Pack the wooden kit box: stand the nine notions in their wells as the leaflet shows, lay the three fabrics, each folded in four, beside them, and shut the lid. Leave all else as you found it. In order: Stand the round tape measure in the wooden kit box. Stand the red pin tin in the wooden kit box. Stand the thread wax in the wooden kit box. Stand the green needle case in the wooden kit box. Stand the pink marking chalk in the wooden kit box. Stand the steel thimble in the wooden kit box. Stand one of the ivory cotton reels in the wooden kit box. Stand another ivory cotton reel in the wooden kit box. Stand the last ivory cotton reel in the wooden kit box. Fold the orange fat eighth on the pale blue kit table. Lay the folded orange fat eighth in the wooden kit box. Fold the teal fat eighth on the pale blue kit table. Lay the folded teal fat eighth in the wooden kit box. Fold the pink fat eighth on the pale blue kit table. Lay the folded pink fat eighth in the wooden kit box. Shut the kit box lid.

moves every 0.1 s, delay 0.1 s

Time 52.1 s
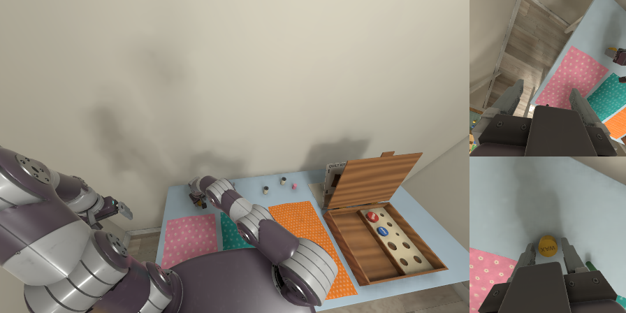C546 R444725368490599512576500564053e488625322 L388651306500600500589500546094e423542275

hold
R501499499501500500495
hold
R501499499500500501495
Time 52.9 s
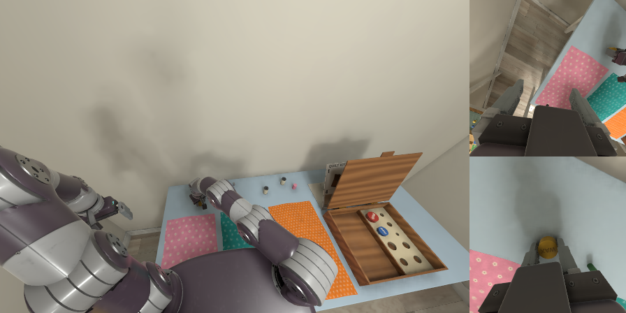C546 R444726368490599512576500565038e488625322 L388651306500600500589500546094e423542275

hold
hold
hold
R501487499500500500495
R502474499
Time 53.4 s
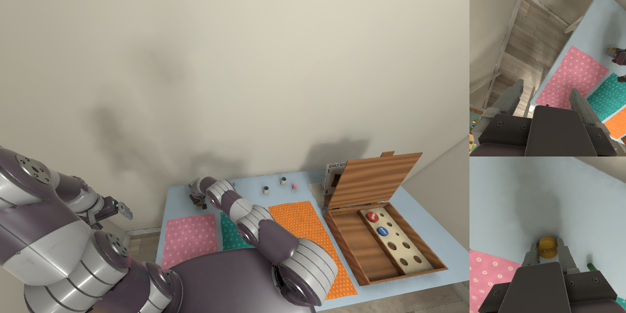C546 R445724368490599512576500564036e488623322 L388651306500600500589500546094e423542275

R506460499
R514454498500501500500
R530462495498504499500
R546475493497507498500
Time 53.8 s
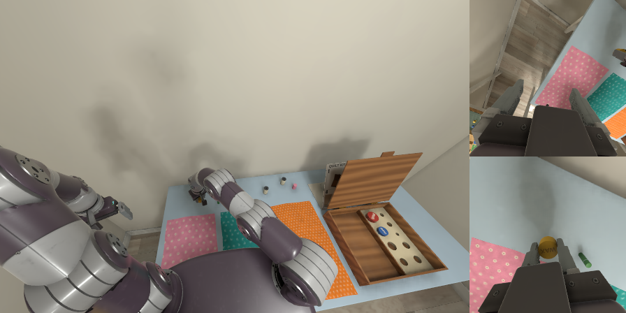C546 R450708367490599512578500563036e490602324 L388651306500600500589500546094e423542275

R556486492496508498500
R558491492496508498500
R558493491497509498500
R559493491497509497500
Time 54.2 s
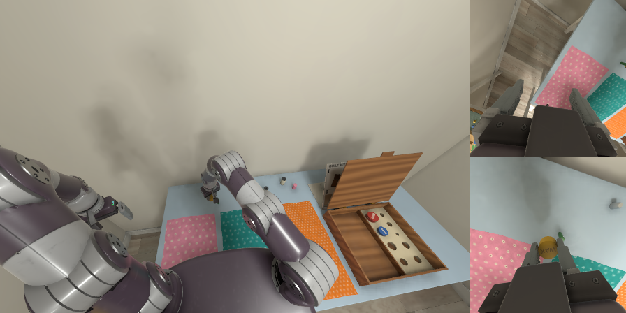C546 R470704365492599509584501555036e499589328 L388651306500600500589500546094e423542275

R558494491497508497500
R558494491497508498500
R559494491497508498500
R559494490497508498500
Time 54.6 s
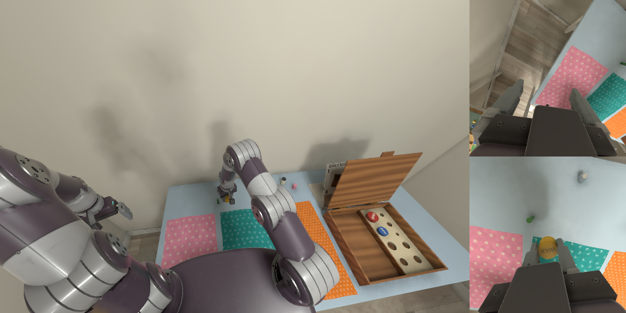C546 R494702362496600506590501544036e512582332 L388651306500600500589500546094e423542275

R557494490497508498500
R557495488497508498500
R557496487497508498500
R558496487497508498500
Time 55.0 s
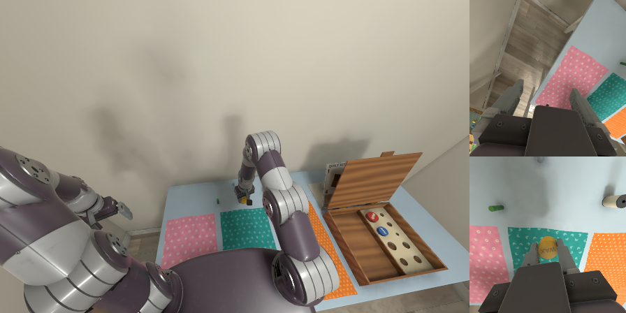C546 R520700357498600502595501532036e526577335 L388651306500600500589500546094e423542275

R557496486498506498500
R556497485499505499500
R556497484499504499500
R555497484499503499500
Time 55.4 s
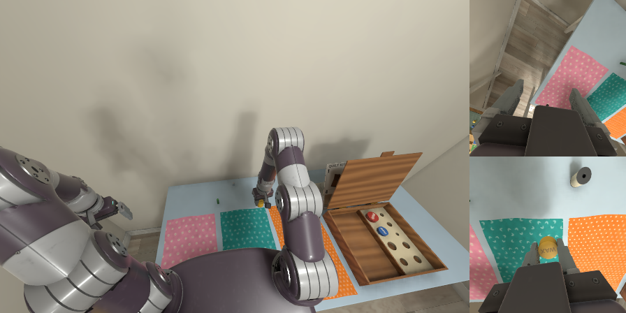C546 R543699352499600501597500525036e543574335 L388651306500600500589500546094e422542275

R555498483500503500500
R555499482500503500500
R555499481
R554500479500502499500
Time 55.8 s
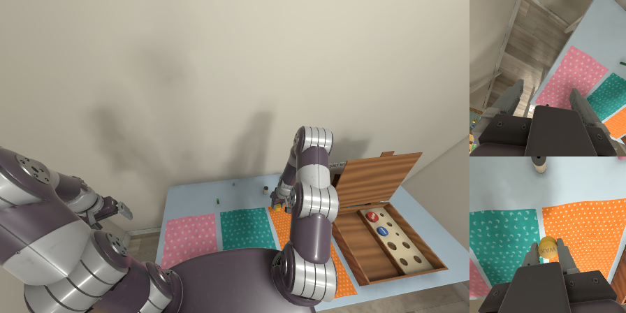C546 R565699345499600500598501522036e562573332 L388651306500600500589500546094e422542275

R554500479500503500500
R553500480500503500500
R554499480500503500500
R553500479500503499500
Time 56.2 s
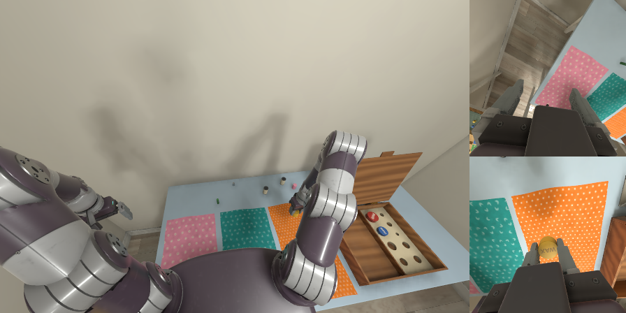C546 R587699337499600501598501518036e580574324 L388651306500600500589500546094e422542275

R554500477500503499500
R553500477500503499500
R553500478
R553500477502501500500
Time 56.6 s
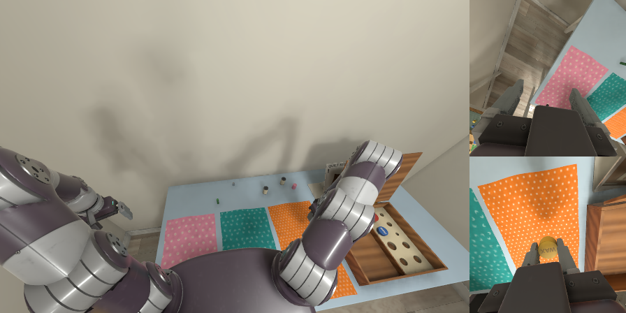C546 R609699329499600501599501514036e594576313 L388651306500600500589500546094e422542275

R552500476503501500500
R552500476504501499500
R552500475504500499500
R551500474504500500500
